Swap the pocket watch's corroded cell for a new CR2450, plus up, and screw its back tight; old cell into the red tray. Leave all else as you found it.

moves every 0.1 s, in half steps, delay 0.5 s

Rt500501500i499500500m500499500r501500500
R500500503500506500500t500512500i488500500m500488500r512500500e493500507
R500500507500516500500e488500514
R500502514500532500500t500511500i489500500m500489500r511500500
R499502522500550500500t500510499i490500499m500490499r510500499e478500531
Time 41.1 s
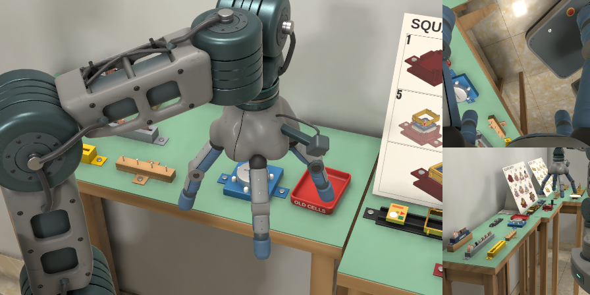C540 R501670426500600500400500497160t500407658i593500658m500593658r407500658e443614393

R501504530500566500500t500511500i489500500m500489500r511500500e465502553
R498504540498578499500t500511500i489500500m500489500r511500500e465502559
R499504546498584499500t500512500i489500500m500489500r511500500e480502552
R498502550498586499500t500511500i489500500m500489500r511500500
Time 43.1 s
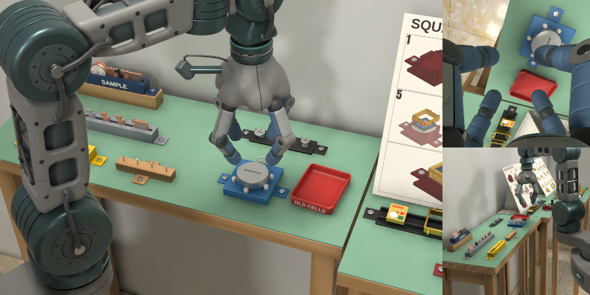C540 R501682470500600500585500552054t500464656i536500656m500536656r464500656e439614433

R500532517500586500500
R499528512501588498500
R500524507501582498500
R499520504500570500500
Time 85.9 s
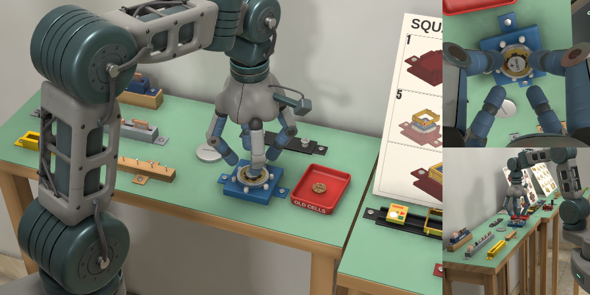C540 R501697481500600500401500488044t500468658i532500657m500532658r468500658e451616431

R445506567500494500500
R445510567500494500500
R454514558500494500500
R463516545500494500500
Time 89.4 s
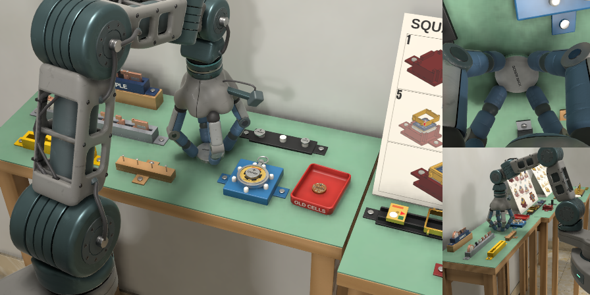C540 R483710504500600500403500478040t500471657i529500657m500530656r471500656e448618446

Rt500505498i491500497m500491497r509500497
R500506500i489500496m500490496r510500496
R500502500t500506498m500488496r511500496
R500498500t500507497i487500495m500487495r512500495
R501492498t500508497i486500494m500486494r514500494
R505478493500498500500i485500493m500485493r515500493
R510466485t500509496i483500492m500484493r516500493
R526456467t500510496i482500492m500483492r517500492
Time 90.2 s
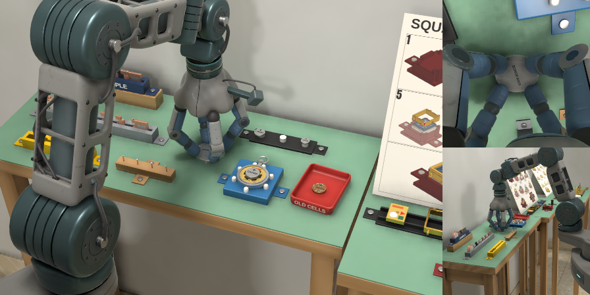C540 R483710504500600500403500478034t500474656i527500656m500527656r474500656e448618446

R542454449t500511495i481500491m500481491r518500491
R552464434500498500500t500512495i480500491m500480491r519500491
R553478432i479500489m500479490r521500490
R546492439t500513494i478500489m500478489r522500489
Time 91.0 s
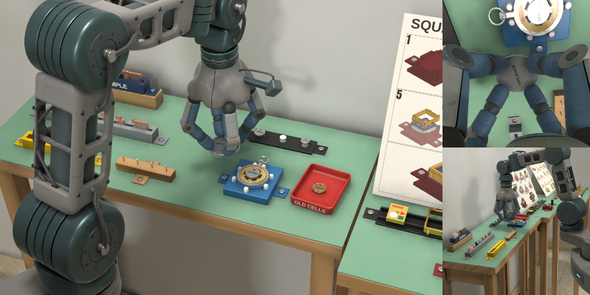C540 R492698491500600500403500476034t500474656i527500656m500527656r474500656e449616435

Rt500517492i472500485m500473486r527500486
Rm500472485r528500485
hold
R500502500
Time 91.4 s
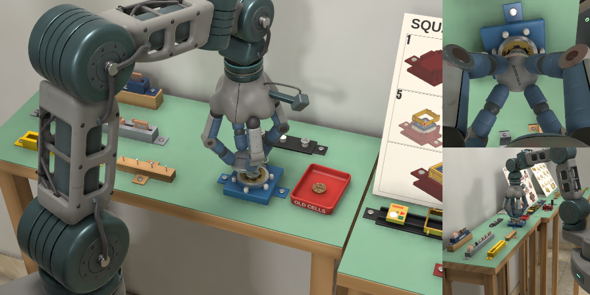C540 R499699482500600500403500476034t500474656i527500656m500527656r474500656e451616431

R498510499
R498518499
R500516500
R500512500
R500506500
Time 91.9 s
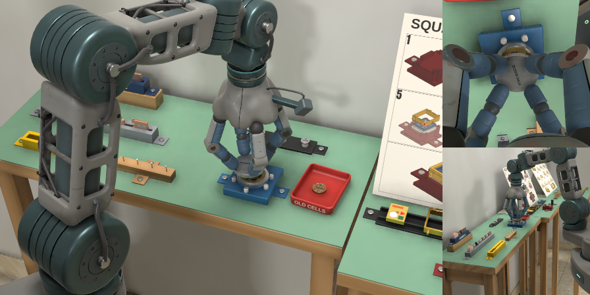C540 R499700482500600500403500475034t500474656i527500656m500527656r474500656e451616431

R501504498
R504504498
R507504497
R510504497
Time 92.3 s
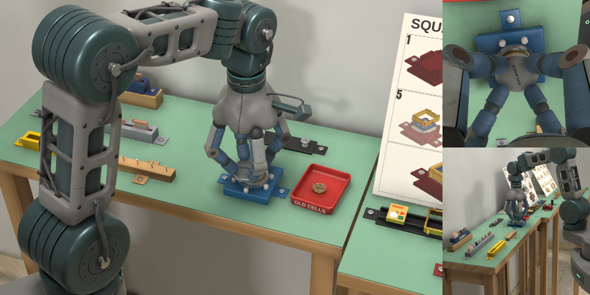C540 R499703482500600500403500475034t500474656i527500656m500527656r474500656e452616432

hold
R504506498
hold
hold
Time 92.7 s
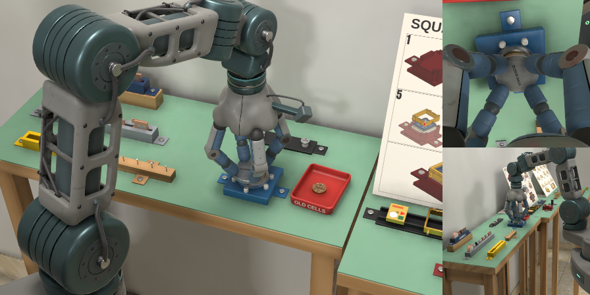C540 R500703482500600500403500475034t500474656i526500656m500527656r474500656e452616432

R503506500500512500500
R503506500500526500500
R501506498502546501500
R500506500502568501500
R497506500500588500500
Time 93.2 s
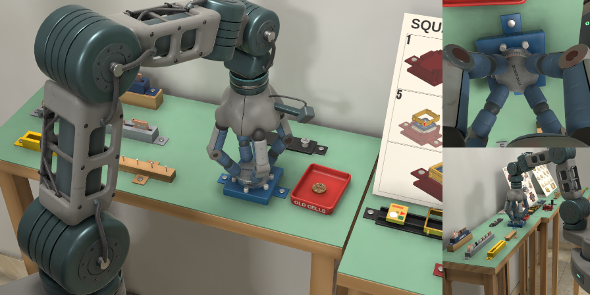C540 R500703481500600500403500475034t500474656i526500656m500527656r474500656e452616432

R499506502500602500500
R498506503500608500500
R498506503499610502500
R498506503500608500500
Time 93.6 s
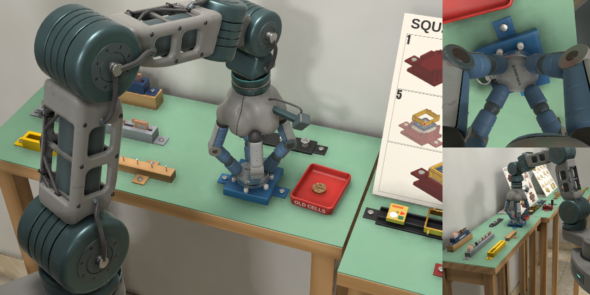C540 R501703481500600500400500507034t500474656i527500656m500527656r474500656e452616433

R498506503500608500500
R498506503500608500500
R498506503499608502500
R498506503500610500500
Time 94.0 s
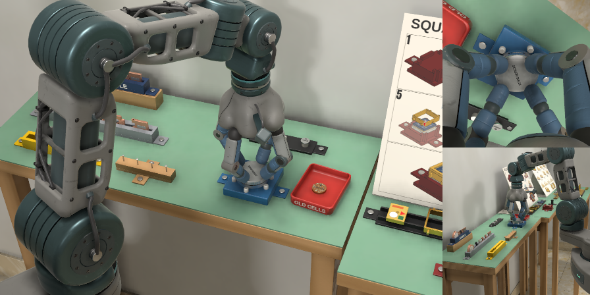C540 R501703481500600500434500575034t500474656i527500656m500527656r474500656e450616436

R499506504500610500500
R499506504500608500500e497502510
R499506504499608502500
R499506504500608500500
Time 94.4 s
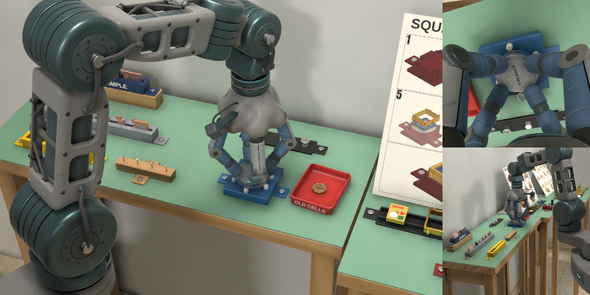C540 R501703481500600500507500600034t500474656i527500656m500527656r474500656e447616438

R499506504500610500500
R500506503500610500500
R500506503502608501500
R500506503502608501500
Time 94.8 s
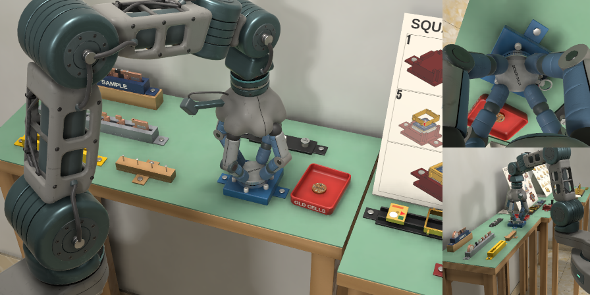C540 R501703481500600500576500565034t500474656i527500656m500527656r474500656e445616441

R500506503499610502500
R500506503499610502500
R500506503500608500500
R500506503500608500500
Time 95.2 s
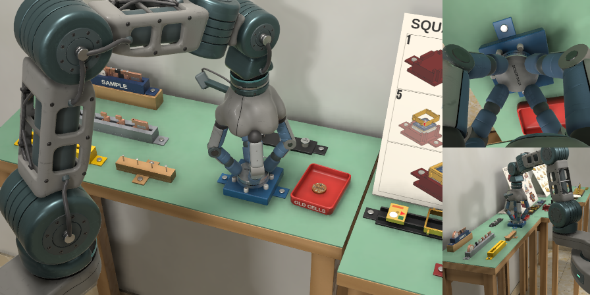C540 R500703481501600500600500491034t500474656i527500656m500527656r474500656e443616443

R500504503502610501500
R500504500502608501500
R500504500500602500500
R499504502500584500500
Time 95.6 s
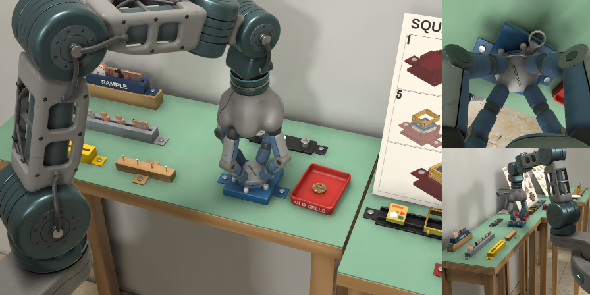C540 R500703481500600500563499422034t500474656i527500656m500527656r474500656e441617446

R500504500500560500500r527500485
R500504500500532500500t500511495i481500490m500481491r519500491
R500504500502512501500t500498499i497500498m500497498r502500498
Rt500489501i510500501m500509501r490500501
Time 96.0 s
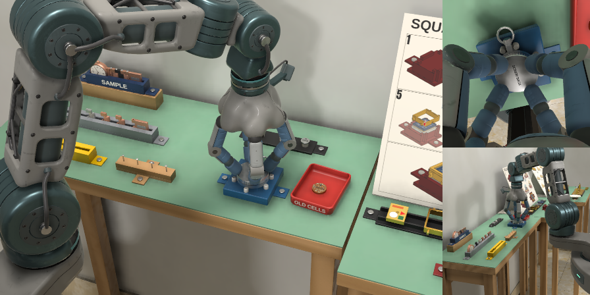C540 R501703481500600500490500401034t500474656i527500656m500527656r474500656e440617449

Rt500487502i512500502m500512502r487500502
R499502502500500500500i514500502m500513502r485500502
Ri510500501m500511502r492500501
Rt500499500i503500500m500503500r498500500
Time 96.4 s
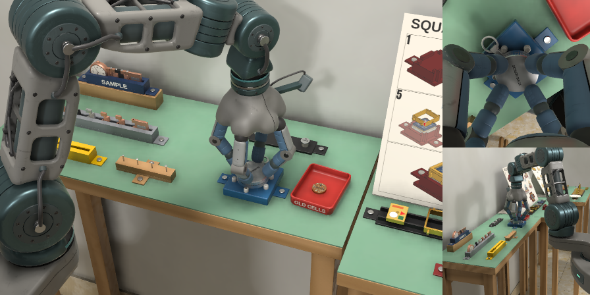C540 R501703481500600500463500407034t500474656i527500656m500527656r474500656e439618449

Ri499500500m500499500
hold
R500500500500496500500r501500500
R500500500500480500500
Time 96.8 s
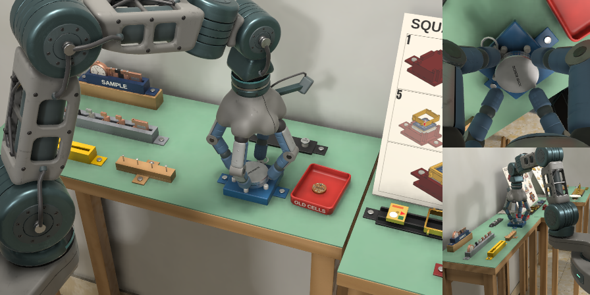C540 R501704481500600500462500407058t500462657i539500657m500539657r461500657e439618449

R500500500500458500500
R500498500500430500500
R501500498500410500500
R500500500500398500500
R500500500500394500500
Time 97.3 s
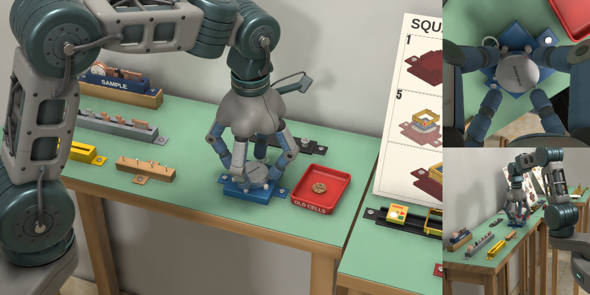C540 R501704481500600500468500405057t500462657i538500657m500538657r461500657e439618449

R498500499500394500500
R501500498500396500500e510496483
R500500500500394500500
R500500500502394501500
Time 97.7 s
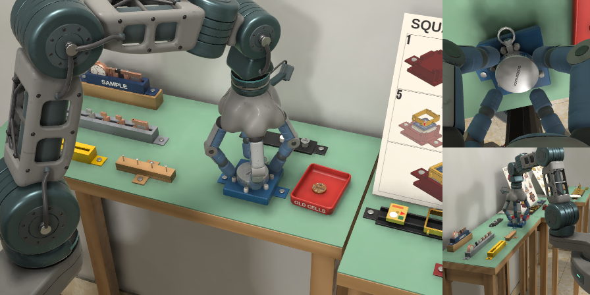C540 R501703481500600500529500404057t500462657i538500657m500538657r462500657e440617448

R499500502502394501500
R501500498500394500500
R501500498500394500500
R500500500500394500500
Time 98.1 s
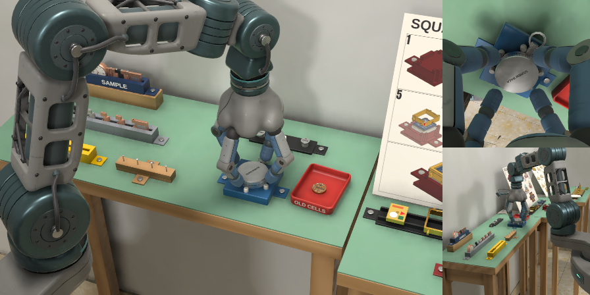C540 R501703481500600500588500453057t500462657i538500657m500538657r462500657e442616445

R500500500500394500500
R500500500500396500500
R500500500500396500500
R500500500500394500500
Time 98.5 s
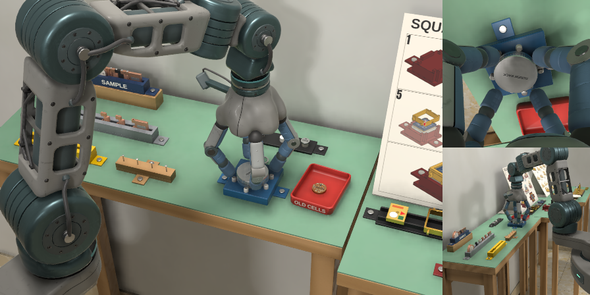C540 R501703481500600500596500529057t500462657i538500657m500538657r462500657e444616442

R500500500500394500500
R498500499500394500500
R498500499500394500500
R500500500500394500500
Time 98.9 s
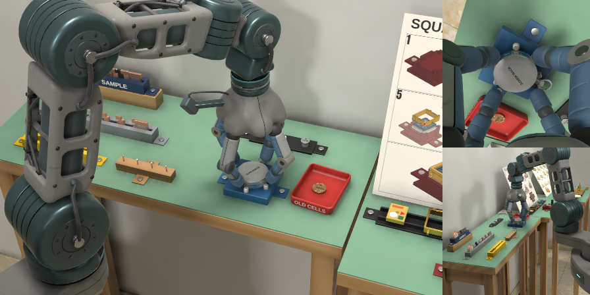C540 R501703481500600500547500588057t500462657i538500657m500538657r462500657e446616440

R500500500500394500500
R500500500500394500500
R500500500502396501500
R500500500502402501500
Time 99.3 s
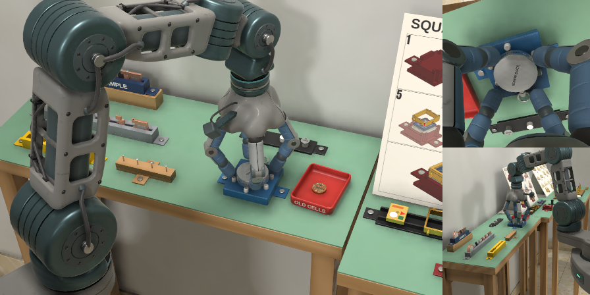C540 R501703481500600500471500596057t500462657i538500657m500538657r462500657e448616437

R500500500500420500500
R499500502500442500500
R500500500500470500500
R500502500501490498500
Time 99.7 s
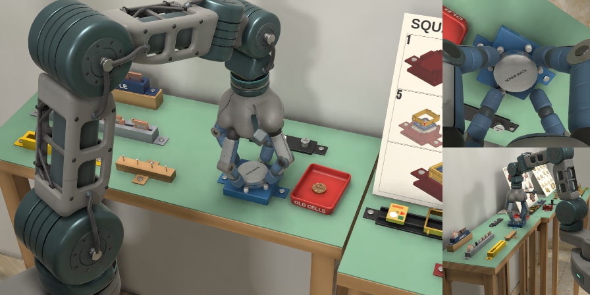C540 R501704481500600500412500547057t500462657i538500657m500538657r462500657e451616434

hold
hold
hold
Rt500504500i495500500m500495500r504500500
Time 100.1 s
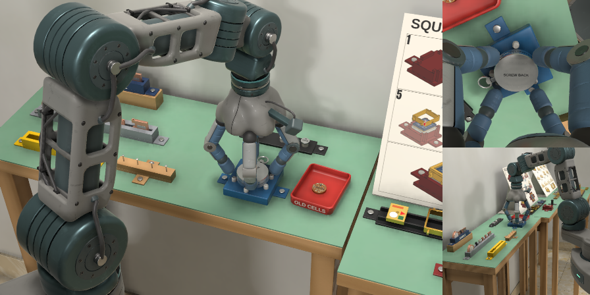C540 R501704481500600500400500505057t500462657i538500657m500538657r462500657e452616433

hold
Rt500504500r504500500
Rt500504500i495500500m500495500r504500500
Rt500504500i501500500m500495500r504500500
Rt500499500i501500500r504500500
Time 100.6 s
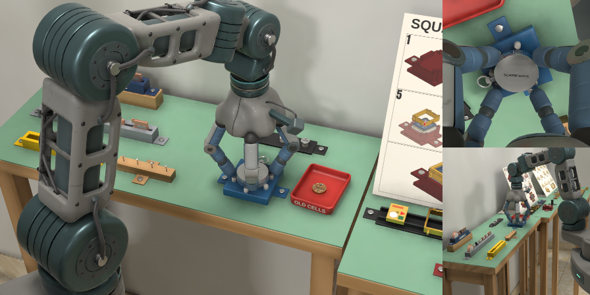C540 R501704481500600500400500504056t500462657i537500657m500537657r462500657e452616433

R500500500m500501500r504500500
Rr504500500
Rt500505499i493500498m500493498r505500498
Rt500507498i491500497m500490497r507500497
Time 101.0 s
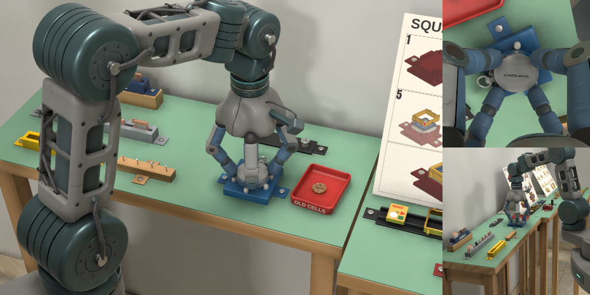C540 R501704481500600500400500504046t500467657i534500658m500532658r467500657e452616433

hold
R500502500
R500506500i495500499m500493498
Rt500503500i495500499m500493498r504500499
R500508500t500504499i494500498m500492497r505500498
Rt500504499i493500498m500492497r506500498
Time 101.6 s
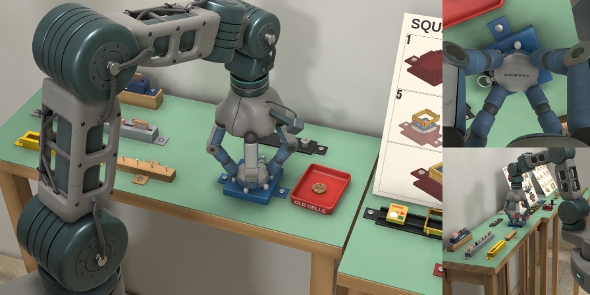C540 R500704481500600500400500504043t500468657i532500657m500530657r471500656e451616433

Rt500505499i493500498m500491497r508500498
Rt500505498i492500497m500490496r509500497
Rt500505498i491500497m500489496r510500496
R500510500499512502500t500506497i489500496m500488495r511500495
R502510501499532502500t500507497i488500495m500487494r512500494
R500508500499554502500t500508497i487500495m500485494r513500494
R500508500500574500500i486500494m500484493r515500494
R500508500500588500500t500509496i485500493m500483492r516500493
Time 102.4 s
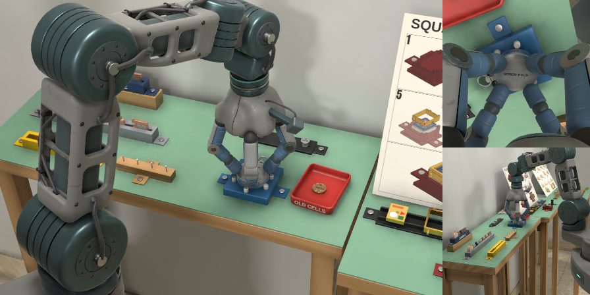C540 R500703481501600500400501504034t500472656i527500655m500525656r474500656e451616433

R500508500499600502500t500510496i483500493m500482492r517500492
R500508500499606502500t500511496i482500492m500481491r518500492e497500510
R500508500499608502500t500512495i481500491m500480490r519500491
R498508499499610502500i480500491m500479490r520500490
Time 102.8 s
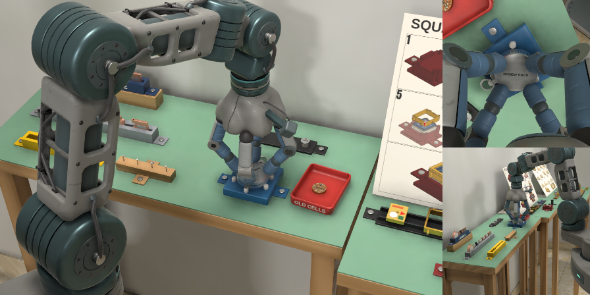C540 R501703481500600500405500532034t500472655i527500655m500525656r474500655e451616434

R498508499499610502500t500513495i479500490m500478489r521500490
R497508500499608502500t500514494i478500489m500476488r523500489
R497508500499608502500i477500489m500475487r524500488
R497508500499608502500t500515493i476500488m500474486r525500487
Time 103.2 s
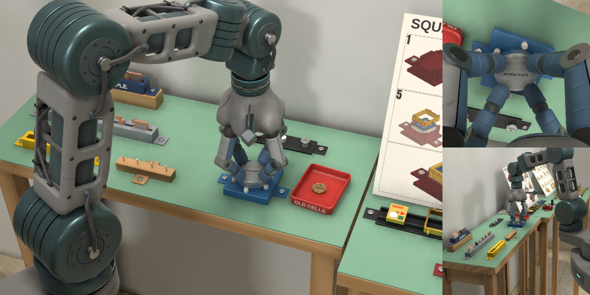C540 R501703481500600501451500587034t500472655i527500655m500525656r474500655e449616436

R497508500499608502500t500516493i475500487r526500486
R497508500499608502500t500517492i474500486m500472484r527500485
R496508502500608503500
R496508502500610503500
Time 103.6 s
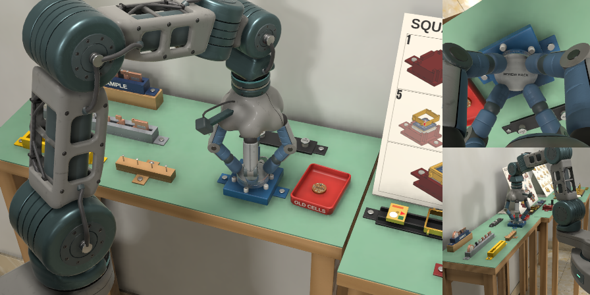C540 R501703481501600500528499596034t500472655i527500655m500525656r474500655e446616439

R496508502499608502500
R498508503499608502500
R498508503502608501500
R498508503502604501500
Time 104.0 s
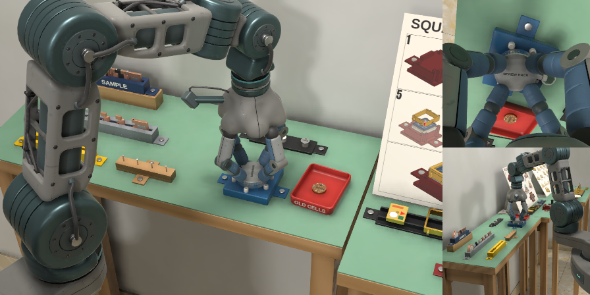C540 R501703481501600500588499547034t500472655i527500655m500525656r474500655e444616442

R497508505502598501500
R498508506500588500500
R499508504500572500500
R499508504502554501500
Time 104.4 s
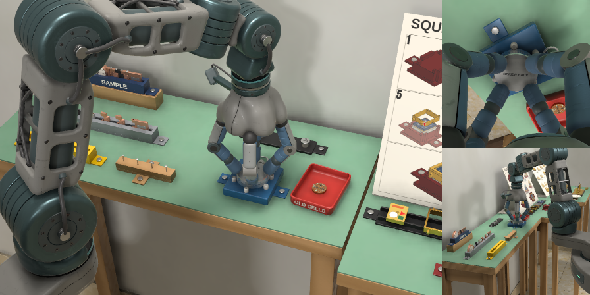C540 R501703481500600499595500470034t500472655i527500655m500525656r474500655e442616445

R499508504502536501500
R499508504502522501500
hold
R499508504
